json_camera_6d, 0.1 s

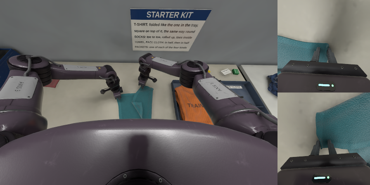R 41 -56 813, 0 48 88, -42 79 -44, 26. L -165 35 767, 0 49 87, -31 -83 46, 25. Base. Head 0 63. Camera 716, 0 -45 -89
{"right": {"position": [0.041, -0.056, 0.813], "rotation": [0.909, 0.367, -0.200, -0.418, 0.794, -0.441], "gripper": 0.026}, "left": {"position": [-0.165, 0.035, 0.767], "rotation": [-0.950, 0.272, -0.152, -0.312, -0.831, 0.461], "gripper": 0.025}, "base": [0.000, 0.000, 0.000], "head": [-0.001, 1.100]}

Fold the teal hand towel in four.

{"right": {"position": [0.040, -0.051, 0.813], "rotation": [0.908, 0.366, -0.203, -0.418, 0.793, -0.444], "gripper": 0.019}, "left": {"position": [-0.163, 0.039, 0.767], "rotation": [-0.950, 0.273, -0.149, -0.311, -0.830, 0.464], "gripper": 0.019}, "base": [0.000, 0.000, 0.000], "head": [0.001, 1.099]}
